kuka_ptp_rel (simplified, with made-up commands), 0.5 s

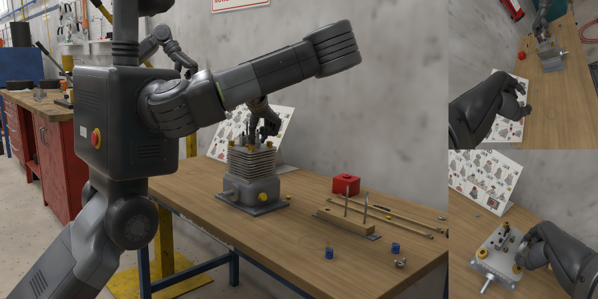R joints 120 37 -112 129 -117 59 -78, 419 -39 974, -3 26 -97, 99 10 0, 16, tips 15 25 125, 15 69 126, 7 43 74, -10 40 66, -22 39 59. L joints 86 74 -45 96 114 -96 -29, 410 363 1113, -1 0 -100, -50 87 0, 15, tips 15 -26 124, 15 -68 125, 7 -43 74, -10 -40 66, -22 -39 60. Torso joints 251. Base. Camera -352 -892 1233, 58 78 -24, 80 -60 -1

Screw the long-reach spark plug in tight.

R: PTP_REL {A1 -0.19, A2 -0.10, A3 0.03, A4 0.15, A5 -0.29, A6 0.13, A7 0.31}
R: GRIP(0.0)
R: SET_thumb({thumb_x 0.5, thumb_y 9.9, thumb_z 0.0})
R: SET_index({index_x 1.4, index_y -10.5, index_z -0.2})
L: GRIP(14.4)
